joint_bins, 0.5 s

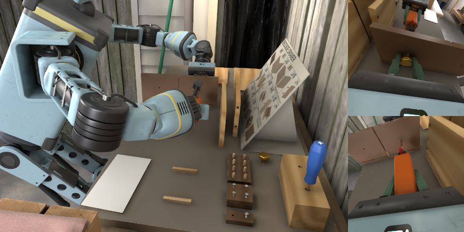R joints 118 69 -106 118 136 -23 115, 485 -168 86, 27 84 -47, 95 -30 0, 42. L joints 109 32 -85 79 137 -62 102, 545 24 96, -25 -83 -50, -96 29 0, 29. Torso joints 341. Base. Camera 298 -1073 551, 11 88 -46, 99 -13 0

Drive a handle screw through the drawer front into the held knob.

128 127 128 128 127 129 129 74 128 128 128 128 128 128 128 1 128 128 128 128
